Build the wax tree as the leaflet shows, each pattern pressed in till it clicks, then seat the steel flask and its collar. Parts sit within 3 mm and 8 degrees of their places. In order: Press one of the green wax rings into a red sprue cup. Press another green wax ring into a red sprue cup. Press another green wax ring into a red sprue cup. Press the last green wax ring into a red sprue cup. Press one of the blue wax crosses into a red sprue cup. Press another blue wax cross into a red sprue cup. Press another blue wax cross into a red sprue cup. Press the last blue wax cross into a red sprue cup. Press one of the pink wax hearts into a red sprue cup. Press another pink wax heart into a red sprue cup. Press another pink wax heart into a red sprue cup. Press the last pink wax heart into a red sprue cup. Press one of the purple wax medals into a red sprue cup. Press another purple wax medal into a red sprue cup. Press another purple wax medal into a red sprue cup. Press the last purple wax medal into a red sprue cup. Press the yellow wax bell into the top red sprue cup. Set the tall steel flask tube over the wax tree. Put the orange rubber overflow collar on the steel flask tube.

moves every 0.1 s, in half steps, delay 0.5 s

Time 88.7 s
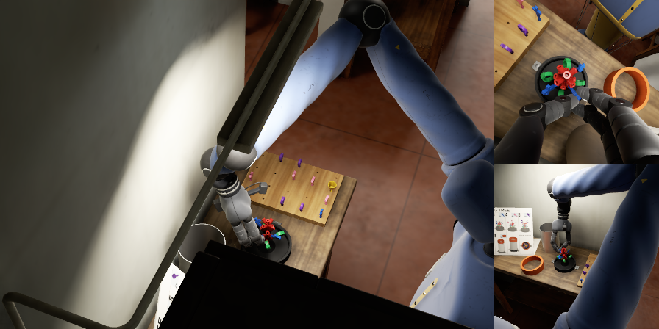C551 R508894513534593486511481402000t500493675i515508678m485501675e571780585

R506502498
R502498496
R501496494
R500496493
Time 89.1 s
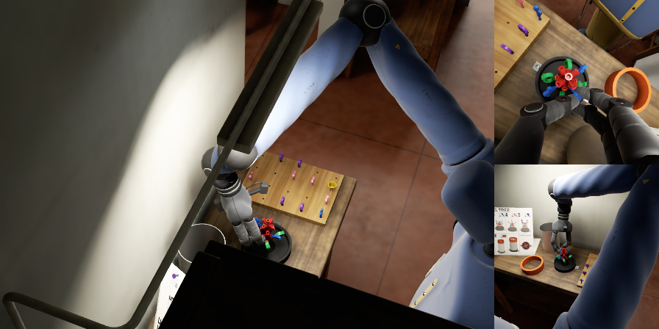C551 R509895514533593486511481402000t500494674i515509678m485502675e572781587

hold
hold
Rt500516491i500482492m500488494
Rt500506497i500494497m500496498
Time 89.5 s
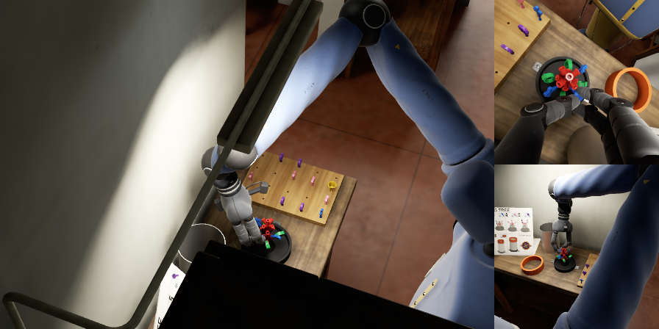C551 R509895514534593486511481402000t500495674i515510678m485502675e572781586

Rt500499500i500501500m500501500
Rt500498500i500502500m500502500
Rt500498500i500503500m500503500
Rt500498500i500503500m500503500
hold
Ri500502500
